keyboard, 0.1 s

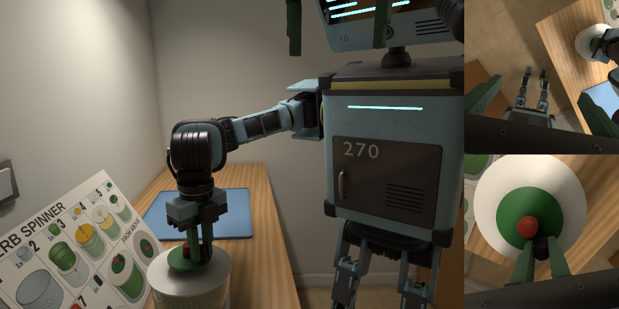R -78 335 527, 0 100 0, 74 0 67, 20. L 145 -38 444, -1 100 -1, -75 0 66, 110. Base. Camera 493, -1 25 97, 100 5 0

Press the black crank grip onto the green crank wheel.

R> x18
